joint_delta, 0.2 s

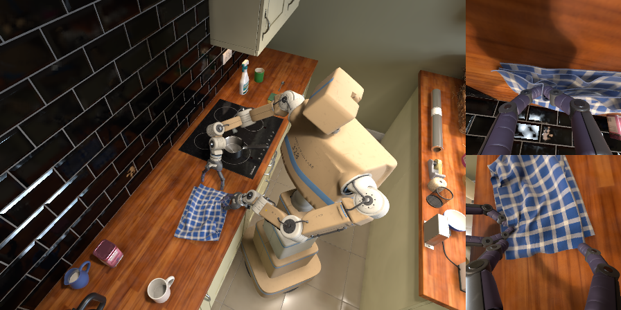R joints 32 36 -29 87 -76 -28 157, 439 -243 989, 27 40 -88, 63 -76 -15, 110, tips 0 -63 146, 0 63 147. L joints 47 -8 -99 61 -7 -38 -3, 413 -141 937, 52 -49 -70, 56 81 -16, 0, tips 0 7 147, 0 -8 148. Torso joints 700. Camera 625 515 2165, -24 -60 -77, -94 34 3

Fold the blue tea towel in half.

R500500500500500500500499t500500500i500501500 L496492497495504497499500t500488495i500517492
